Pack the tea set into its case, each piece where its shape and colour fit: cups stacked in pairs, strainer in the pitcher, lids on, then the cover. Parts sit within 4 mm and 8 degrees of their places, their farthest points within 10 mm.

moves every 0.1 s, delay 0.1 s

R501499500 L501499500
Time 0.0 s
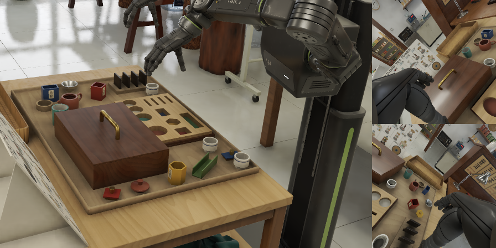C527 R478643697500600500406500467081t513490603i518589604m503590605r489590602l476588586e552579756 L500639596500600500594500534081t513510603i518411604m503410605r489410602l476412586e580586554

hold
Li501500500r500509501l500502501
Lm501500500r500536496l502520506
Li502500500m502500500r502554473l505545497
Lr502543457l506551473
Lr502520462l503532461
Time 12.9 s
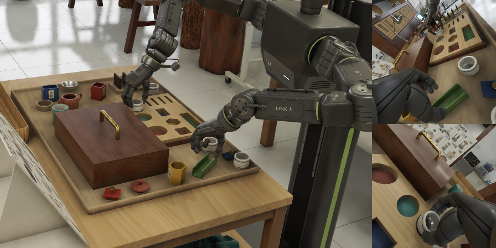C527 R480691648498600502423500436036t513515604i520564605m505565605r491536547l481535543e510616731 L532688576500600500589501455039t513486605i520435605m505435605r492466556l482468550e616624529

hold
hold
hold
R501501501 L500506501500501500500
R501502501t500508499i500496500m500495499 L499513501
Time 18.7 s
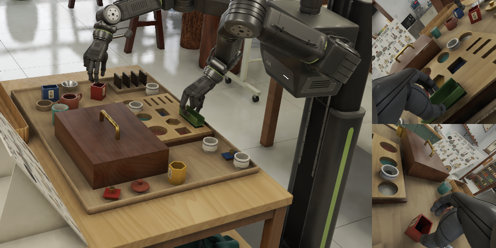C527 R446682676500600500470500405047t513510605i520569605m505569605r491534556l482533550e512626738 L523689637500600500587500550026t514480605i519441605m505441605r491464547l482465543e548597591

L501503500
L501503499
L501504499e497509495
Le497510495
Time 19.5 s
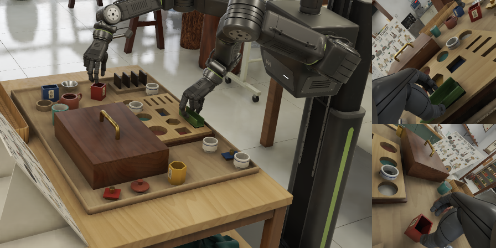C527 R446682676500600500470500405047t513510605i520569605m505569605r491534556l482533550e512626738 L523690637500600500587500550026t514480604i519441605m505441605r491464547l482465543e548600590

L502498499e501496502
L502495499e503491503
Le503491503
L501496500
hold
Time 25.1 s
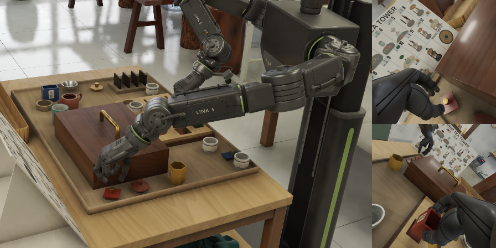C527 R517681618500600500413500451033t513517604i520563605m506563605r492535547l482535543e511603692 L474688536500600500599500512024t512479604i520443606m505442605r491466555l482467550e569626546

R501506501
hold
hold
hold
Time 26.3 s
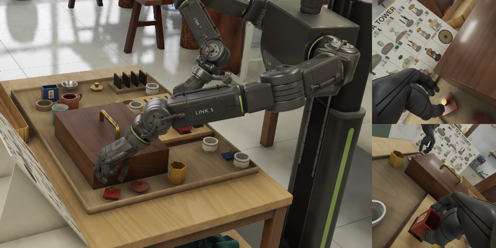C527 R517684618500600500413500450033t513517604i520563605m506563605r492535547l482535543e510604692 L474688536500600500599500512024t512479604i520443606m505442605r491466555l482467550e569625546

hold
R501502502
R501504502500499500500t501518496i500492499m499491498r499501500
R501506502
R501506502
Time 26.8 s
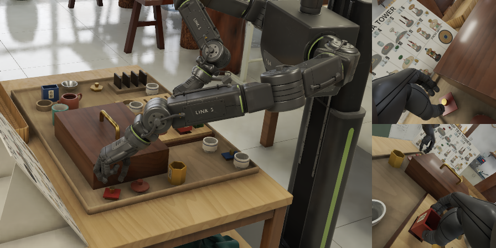C527 R517685619500600500413500450033t513517604i520563605m505563605r491536547l482535543e510605692 L474688536500600500599500512024t512479604i520443606m505442605r491466555l482467550e569625546

R501506501
R501506501
hold
hold
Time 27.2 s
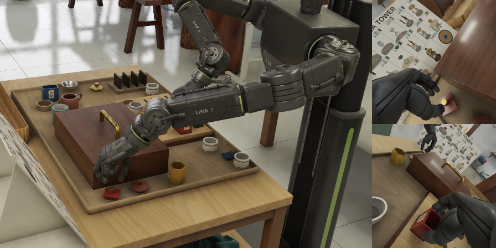C527 R517687619500600500414500450033t513517604i520563606m505563605r491536547l482535543e509606691 L474688536500600500599500512024t512479604i520443606m505442605r491466555l482467550e569625546

hold
hold
R501504501t501516496 L501507502
R501508501t501514497i499493499m500492498 L501514502
R501510501t501512498m500493498 L501519502
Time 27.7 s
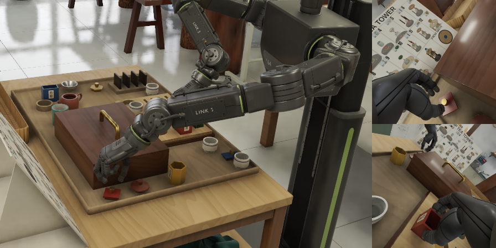C527 R517688619500600500414500450033t513517604i520563606m505563605r491536547l482535543e509607691 L474689536500600500599500512024t512479604i520443606m505442605r491466555l482467550e569626546

R500508501t500509498i500495499m500495498 L501517502
Rt500503500i500498500m500498500 L501513502
R501500501t500500499i500501500m500501500 L501508501t500497500i500505499m500503500
Rt500499500i500502500m500502500 L501505501t500495500i500507500m500505500
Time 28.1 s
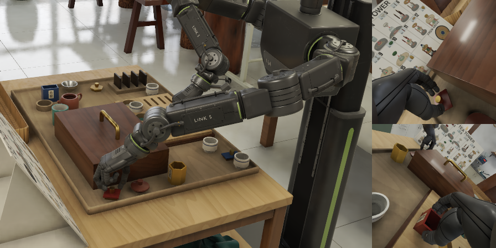C527 R517690618500600500414500450035t513516605i520563606m505563605r491536547l482535543e509609690 L474695537500600500599500512024t512479604i520443606m505442605r491466555l482467550e568629547

R501498501t500499500i500502500m500502500 L501503502t500495500i500506500m500505500
R501493501t500498500i500503500m500502500 L501501502t500496500i500505500m500505500
R499486502t500498500i500503500m500503500e503489504 Lt500496500i500504500m500505500
R494475504500501500500t500492500i500508500m500508500r500500502l500498502e504482511 Lt500496500m500505500
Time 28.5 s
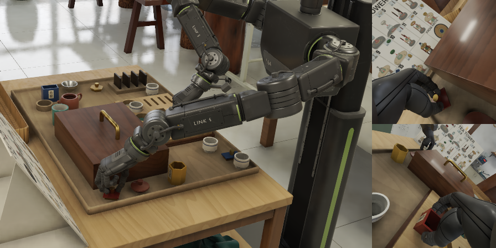C527 R517689618500600500414500450039t513514604i520566606m505566605r491536547l482535543e509608691 L474696537500600500599500512012t512473604i520450606m505448605r491466555l482467550e568630547

R485467507500503500500t500487500i500512500m500512500r500498505l500498505e505478517 Lt500499499i500502499m500501499
R472468512500506500500t500488500m500511500r500499503l500499503e503481524 Lt501495498i499503498m500502498r500500499l500500499
R459475517500509500500r501498503l501500502e501488528 Lt501491497i499504498m500503498r500500497l501500498
R448486522500512500500r501498503l501500501e499496528
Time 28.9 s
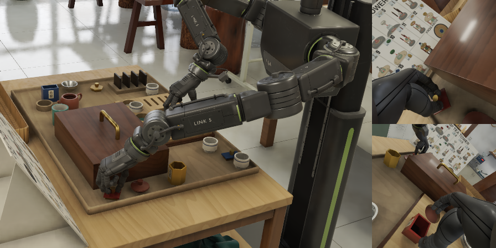C527 R511680620500600500412500453063t513502605i520578606m505578606r491535551l481533546e510601697 L474696537500600500599500512008t513472604i520452605m505450605r491466555l482467550e568630547

R440493525500514500500e498502527 Lt500495499i500502500m500502500l501500498
R437497526500514501500r500500502l500500501e498506523 L501493501t500496499m500502499r500500498l500500498
R435499527500514501500l500500501e498507520 L501485501r500500498l500500498
R435499527500515501500l500500501e497510515 L501472501r500500498
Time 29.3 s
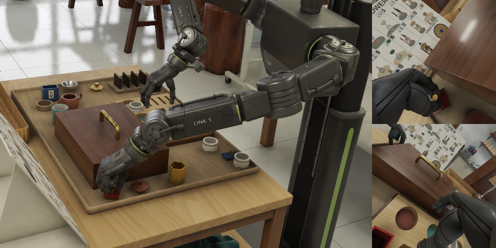C527 R492678627500600500406500466066t513500604i520578606m505579605r492533554l482533548e510602705 L474696537500600500599500512008t513471604i520452606m505450605r492466552l482467547e568629546

R435500527500515501500r500501501l500500501e497510511 L502460502
R435499527500515501500l500500501e496512506 L504451505500499500500
R435500527500515501500l500500502e496512502 L507449511500498500500i499503499r500499499l500499499
R435499526500515501500e496513498 L513455522500496500500
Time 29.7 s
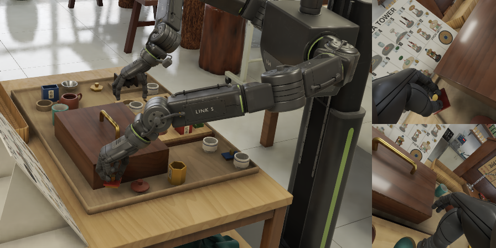C527 R471678635500600500402501482066t513500604i520578606m505579605r492534555l482533549e508605709 L474683537500600500599500513008t513471604i520452606m505450605r492466550l482467546e571622545

R435500526500515501500e495516493 L520464533500494500500
R436500526500514501500e495517489 L527477545500491500500t500494498m500503499r500499499l500499499
R436499526500514501500 L532488554501489500500i500504498
R438499525500514501500 L534496560501488499500t501493498r500499498l500499499
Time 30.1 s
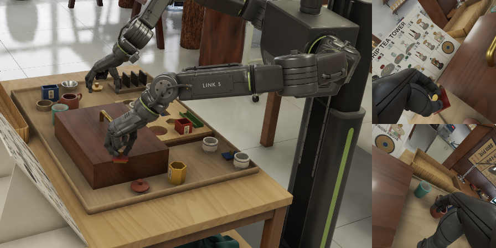C527 R450678642501600500400501498066t513500604i520578606m505579605r492534555l482533550e507610706 L480673548499600499598501520008t512471604i520452605m505450605r492465549l482466545e577611543

R443500523500513501500 L535499562501488499500m500504499l500499499
R453503519500511501500 L536500562500488499500i499503499
R465507515500508502500 L536499562500488500500t501493498l500500499e494484510
R479511509500505502500 L536499563500488500500e489484514
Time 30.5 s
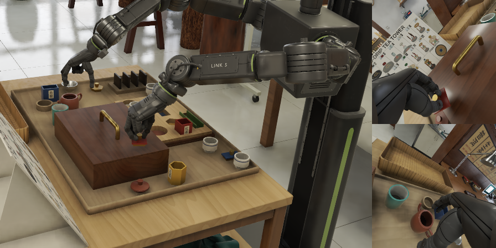C527 R431678649501600500401501512066t513500604i520579606m505579605r492534555l482533550e506617700 L490672567500600500595500533007t513471604i520453605m506450605r492464548l482465543e578606544

R490513504 L536499563501488500500e484485518
R497510502 L536500563501488499500
L536501563501488499500
R501502500 L535500563500488499500e472482534
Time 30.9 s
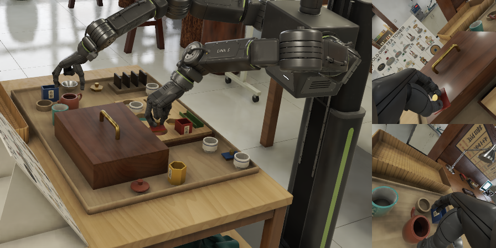C527 R427682650500600500401500515066t513500604i520579606m505579605r492534555l482533550e506621698 L500672587499600500589500545007t513471604i520453605m506450605r492464548l481465543e573601549

L535500563500488499500e470471548
L534499561500488500500e473459561
L533501557500489499500e478456567
R502499501 L528503546500491499500e483468559
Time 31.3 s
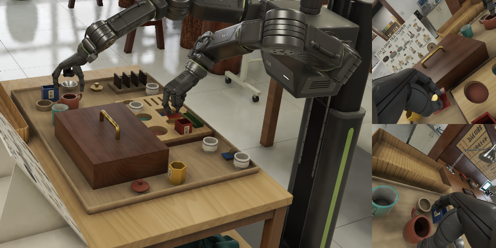C527 R427682650500600500401500515066t513500604i520579606m505579605r492534555l482533550e506621697 L510672607499600500583501556007t513471604i520453605m506450605r492464548l481465543e564590566

L522506535500493499500
L514515522500495500500
L508522512t500494498
L504524505t500496499i499502500
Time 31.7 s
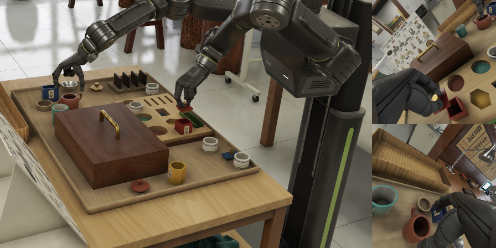C527 R427682651500600500401500515066t513500604i520579606m505579605r492534555l482533550e506621697 L517675618500600500578500563007t513471604i520453605m506450605r492464548l481465543e559587578

L502521502r500500501l501500501
L502513500
Li500502499
hold
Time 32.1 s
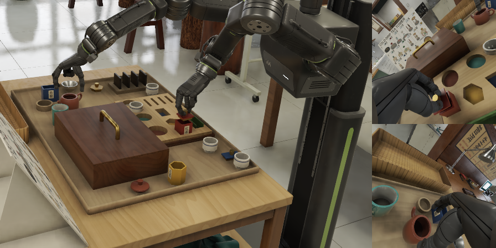C527 R427682650500600500401500515066t513500604i520579606m505579605r492534555l482533550e506621697 L517681619500600500578500563008t513472604i520452605m505451605r492464548l482465544e556590579

L501500500
hold
hold
hold
Lt501494498
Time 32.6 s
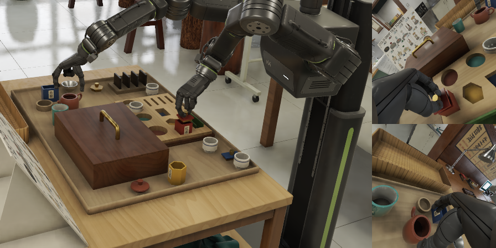C527 R427682650500600500401500515066t513500604i520579606m505579605r492534555l482533550e506621697 L517681619500600500578500563008t513472604i520453605m505451605r492464549l482465544e556590579

R503499499 L501500498
hold
hold
Li499503499
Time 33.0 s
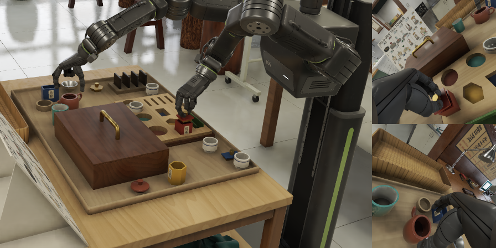C527 R427682650500600500401500515066t513500604i520579606m505579605r492534555l482533550e506621698 L517681619500600500578500563007t513471604i520452605m505451605r492464549l482465544e556590578

hold
Lt500494498m499504498r500500499
hold
L501499500500502500500
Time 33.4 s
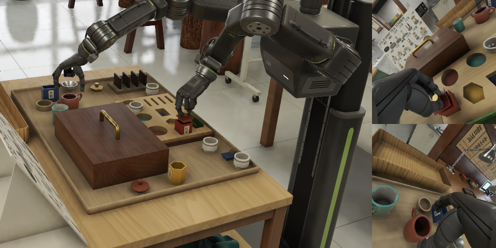C527 R427682650500600500401500515066t513500604i520579606m505579605r492534555l482533550e506621698 L517681619500600500578500563007t513471604i520452605m505451605r492464548l482465544e556590578

L500500501498504501500
L500501501498505502500
L501502501498504502500
L501502500
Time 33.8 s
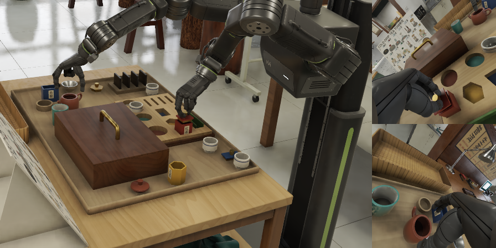C527 R427682650500600500401500515066t513500604i520579606m505579605r492534555l482533550e506621698 L517682619498600498580502560007t513471604i520452605m505451605r492464548l482465544e556591579

L501502500
L501503499
L501505500
L501506500
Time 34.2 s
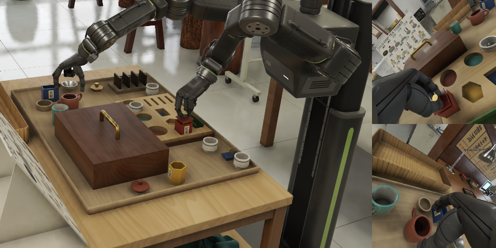C527 R427682650500600500401500515066t513500604i520579606m505579605r492534555l482533550e506621698 L517683619498600498581503559007t513471604i520452605m505451605r492464548l482465544e556591579

L501504500t499494498
Lt499493498l500500499e499500502
hold
hold
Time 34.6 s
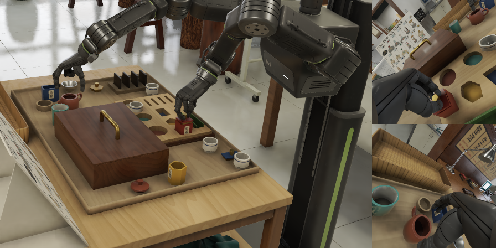C527 R427682650500600500401500515066t513500604i520579606m505579605r492534555l482533550e506621697 L517684619498600498581503559007t513471604i520453605m504451604r492464548l482465543e555591579

hold
R501506499 L502505499t500491498i499504499
R501515498 L502509499t500487496i499505498m500505498
R501526498 L501512499i499506498m500506498
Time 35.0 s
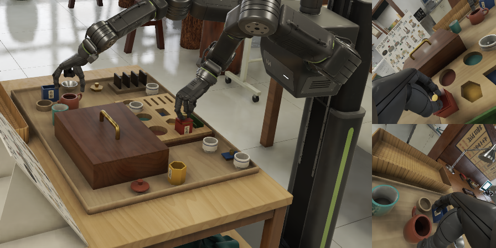C527 R427684650500600500401500515066t513500604i520579606m505579605r492534555l482533550e506622697 L517684619498600498581503559006t513471604i520453605m504451604r492464548l482465543e555592580

R501531499 L501513499r500499499
R501527500 L501513499m500508497
R500519500t500503500i500499500m500497500 L501511499t502488496i499507498m500507497
R499511499t500509500i500493500m500492500 L501507499
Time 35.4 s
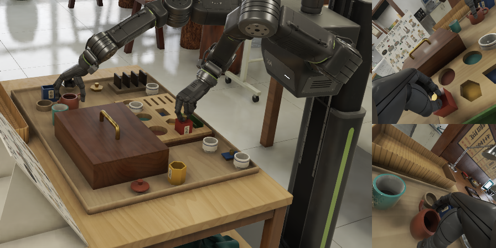C527 R428692650499600500401499515066t513500604i520578606m505579605r492534555l482533550e506627695 L517685619497600498581504559005t513469603i520453605m504450605r492464547l482465543e554593579

Rt500505500i500498500m500496500 L501502499t501491497i499505498m500505498
R500502499t500506500i500498500m500498500l500500499 L501500499t500497499i499501499m500502499
Rt500502500i500499500m500498500 L501498499t500501500i500499500m500499500
Rt500501500i500497500m500495500 Lt500501500i500498500m500498500
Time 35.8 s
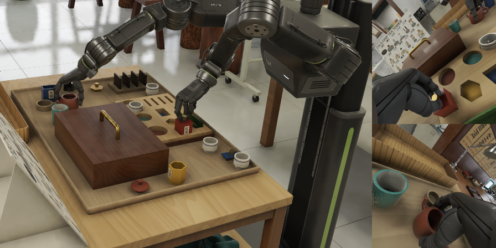C527 R427694650500600500401500515055t513506604i520574606m505574605r492534555l482533550e506628695 L517685619498600498581503559007t513471603i520453605m504450605r492464547l482465543e555592579

Rt500499500i500497500m500500499l501500501 L501497500t500501500i500498500m500498500
Ri500496500m500501500 L501493500t500502500i500497500m500498500
R503498500e500498496 L501486499500501500500t500503500i500496500m500497500e507489498
R507494498500498500500t500504500i499500500m500498500 L500475493500503500500i500497500
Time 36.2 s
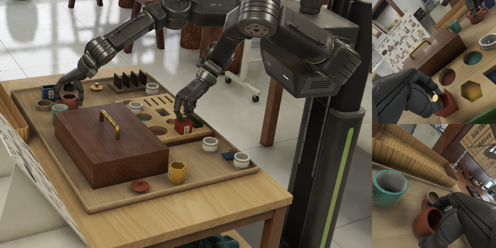C527 R427694650500600500401500515055t513505604i520572606m505574605r492534555l483533550e506628695 L517683619498600498581503559013t512473603i520449605m504447605r492464547l482465543e556591579

R514487494500494500500t501511500i499498500m500494500r500500499l500500498 L498464486500506500500i500496500m500498500r500501503l500500502
R526475488500488500500t501517499i499495500m500492499r500500497 L495457473500510499500t500502500l500501503
R537463482500483500500i500493500m500492499l500500498 L493456461501515499500t500502501i500497500m501499500r500502506l500502505
R545454477500479500500t500515498i500491499m500491498l500500498 L490465450501520499500r500500503e549504434
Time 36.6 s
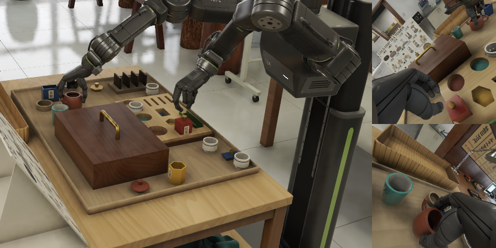C527 R433688647499600500400499505051t513508605i520572606m505573605r492534553l482533548e505621700 L515671612499600498586502551018t512476604i520445605m505445605r492465551l482466546e566584570

R549451475500477500500r499500498e507461525 L488476443501522499500r499499503l500500502e549526425
R550455475500476499500r499500498l501500498e508465522 L488488441501523500500r500500502l500500501e546543427
R551464475500476499500t501516499i499493500r500500498 L488495443500521500500r500500502l500500501e542544440
R551476475500475499500i499494500r500500498l500500498 L490498453500518500500l501501502e534537457
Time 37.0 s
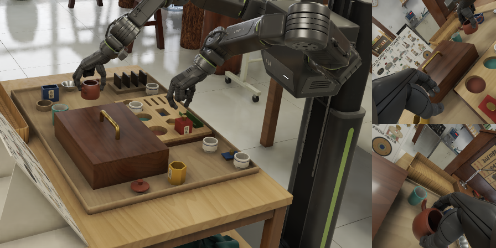C527 R449674639499600500402499480051t512507604i520571605m505572605r492534551l483533546e508609709 L512665594499600501596500529020t512477604i520444605m505444605r492465554l482467548e582594547

R551486475500475499500 L493500465499513500500r500501501l501500501e523530472
R551493476500475499500r500500498l500500498 L496502479499508500500l501500501e513521483
R551497476500475499500 L498504490499504500500e505514491
R551499476500476499500 L500505497500502500500e501506497
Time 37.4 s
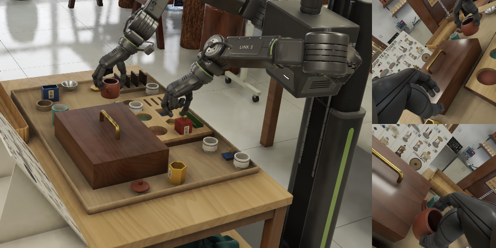C527 R465671632499600500411500454051t512508605i520571605m505572605r492534549l482533544e509605712 L510666585500600500599500517020t512477604i520444605m505444605r492466555l482467550e588601540

R550499475500476499500 Lr500500501
R550499475500475499500r500501499l500501499
R551500475499475500500
R550502475499475500500
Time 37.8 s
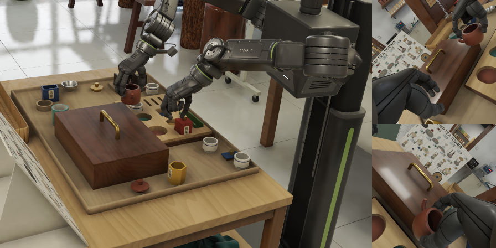C527 R481671624500600500427500432051t512508605i520571605m505572605r492535548l482534543e509604712 L510667584500600500599500516020t512477604i520444605m505444605r492466556l483467550e589602540

R549505476499476500500e499500489
R543513479500479499500r499501499l500501500
R535523483500483499500
R523531490
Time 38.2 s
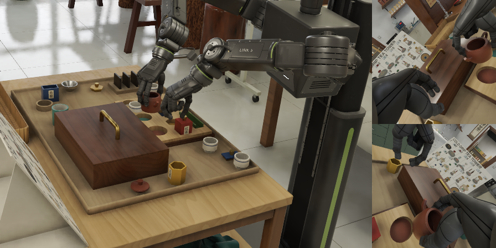C527 R495674617500600500445500416051t512508605i520571605m505572605r491535547l482535543e509605708 L510667584500600500599500516020t512477604i520444605m505444605r492466556l483467550e588602540

R513535495500494500500
R506530499
R503523500
hold
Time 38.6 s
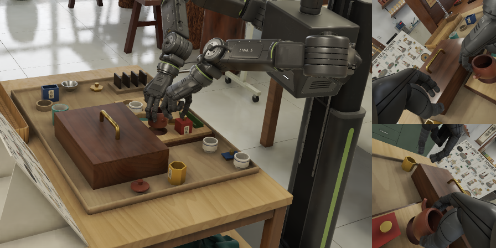C527 R498685616500600500449500414051t512508605i520571605m505572605r491535547l482535543e507611706 L510667584500600500599500516020t512477604i520444605m505444605r492466556l483467550e588602540

R501505501
hold
hold
hold
hold
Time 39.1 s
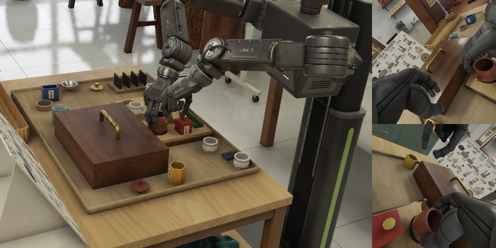C527 R498686616500600500449500414051t512508605i520571605m505572605r491535547l482535543e507612706 L510667584500600500599500516020t512477604i520444605m505444605r492466556l483467550e588602540

hold
R500499501
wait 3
R501501501
R501504502
R501507502
R501509501
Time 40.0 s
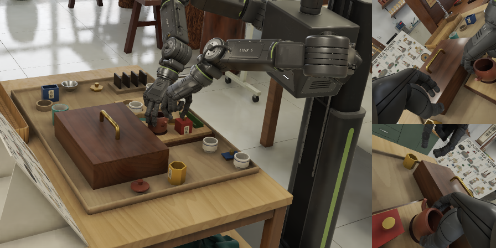C527 R498687616500600500449500414051t512508605i520571605m505572605r491535547l482535543e506613706 L510667584500600500599500516020t512477604i520444605m505444605r492466556l483467550e588602540

R501509501
R501508501
R501505501
hold
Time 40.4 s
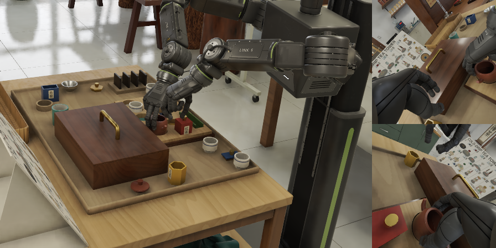C527 R498690616500600500449500414051t513508605i520571605m506572605r491535547l482535543e506615705 L510667584500600500599500516020t512477604i520444605m505444605r492466556l483467550e588602540

hold
hold
R500496501e501495498
R500492501e501493500
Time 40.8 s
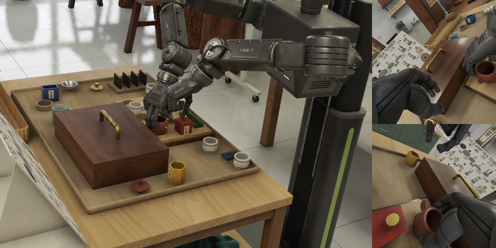C527 R498690616500600500449500414051t513507605i520571605m506571605r491535547l482535543e506615705 L510667584500600500599500516020t512477604i520444605m505444605r492466556l483467550e588602540

R500492501e501493500
R501494501e501495500
hold
L501499501
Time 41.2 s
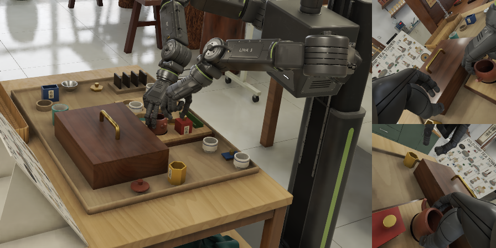C527 R498688616500600500449500414051t513508605i520571605m505572605r491535547l482535543e506613705 L510667584500600500599500516020t512477604i520444605m505444605r492466556l483467550e588602540

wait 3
R501500500
R501502500
R501503501
R501505501
